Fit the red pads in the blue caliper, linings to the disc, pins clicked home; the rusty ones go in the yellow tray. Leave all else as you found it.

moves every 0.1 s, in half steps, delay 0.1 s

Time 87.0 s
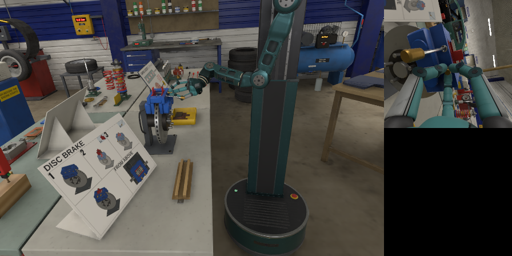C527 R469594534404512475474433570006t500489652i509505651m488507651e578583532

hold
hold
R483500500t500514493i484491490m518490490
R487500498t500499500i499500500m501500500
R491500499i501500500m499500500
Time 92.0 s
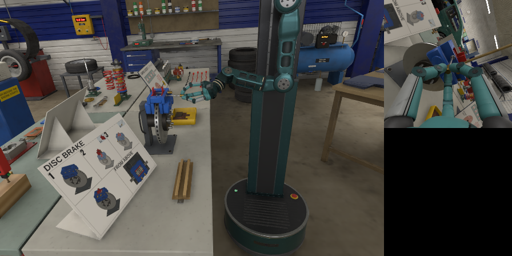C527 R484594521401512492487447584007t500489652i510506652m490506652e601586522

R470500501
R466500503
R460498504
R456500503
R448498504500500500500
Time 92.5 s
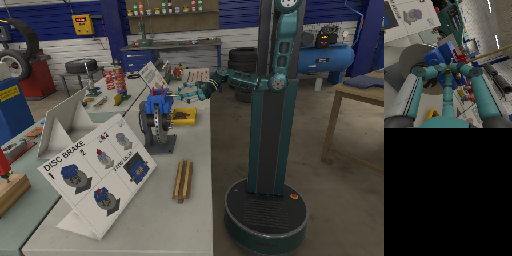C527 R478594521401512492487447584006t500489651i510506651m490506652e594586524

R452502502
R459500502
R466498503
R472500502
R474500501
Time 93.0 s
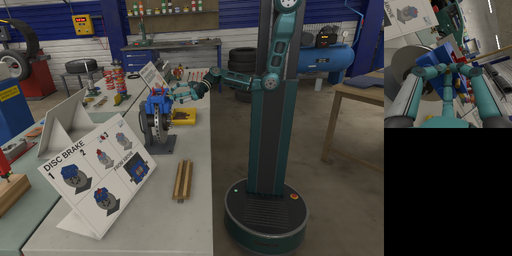C527 R469594522401512492486447584006t500489651i510506651m490506652e587585526

R474500501
R477500501
R477500501
hold
hold
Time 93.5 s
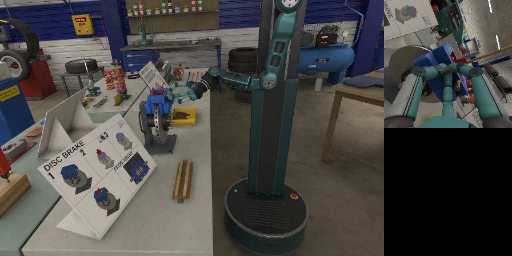C527 R468594522401513492486447584006t500489651i510506651m490506652e586585526

R482500502t500513493i483490489m518490489
R487500501t500499500i499500500m501500500
R490500500i501500500m499500500
R493500500t500499500i501500500
R497500500t500499500i501501500m499500500
R503500500t500498500i502501500m499501500
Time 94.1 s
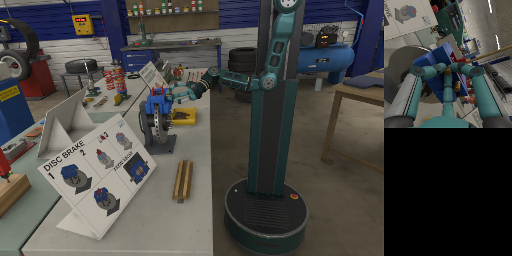C527 R468594522401512492486447584012t500486652i512507652m487507652e586585526

R504500501t500490500i508504500m492504500
R506500499t500485500i513508500m486508499
R510500500t500482501i516509501m484509500
R513498499t500486500i513508500m487507500
R520500500t500490500i508505500m490506500
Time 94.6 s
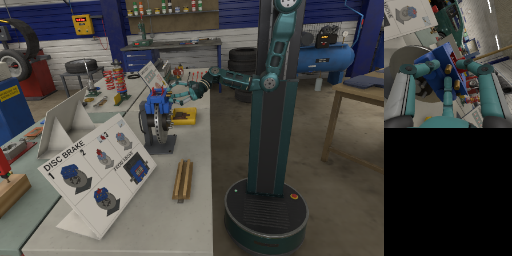C527 R470594522401512492486447584048t500467652i528516652m473516652e588585525

R528500498t500495500m492505501
R534498497t500499500
R537496497m499500500
R544492497m502499500
R551484497
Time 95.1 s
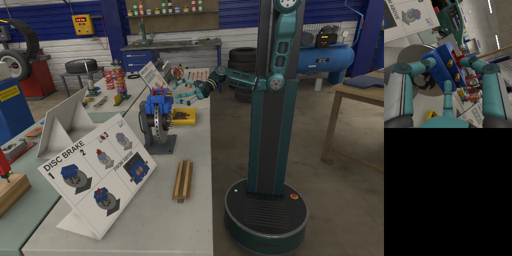C527 R479593521401513492486447584059t500463652i532518652m466520652e597586523

R561478497
R565476495
R555480495
R538484498
R520492500
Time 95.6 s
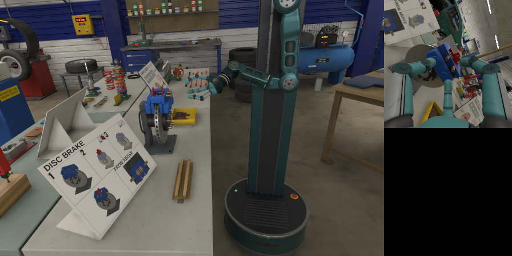C527 R494588520401512492486447584058t500463652i532518652m468519652e610585519

hold
hold
hold
hold
hold
hold
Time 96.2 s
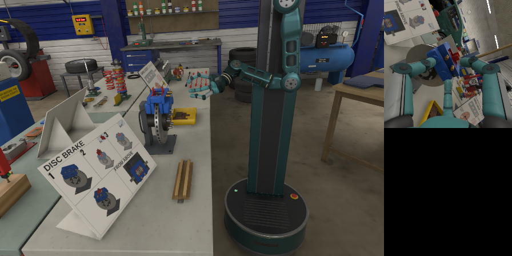C527 R495588521401512492486447584058t500463652i532518652m468519653e610585519

hold
hold
hold
hold
hold
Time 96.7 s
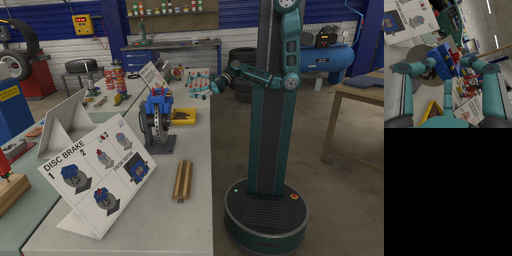C527 R495588521401512492486447584058t500463652i532518652m468519652e610585519

hold
hold
hold
hold
hold
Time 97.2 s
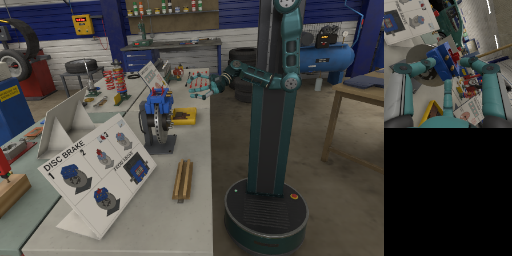C527 R495588521401512492486447584058t500463652i532518652m468519653e610585519

done
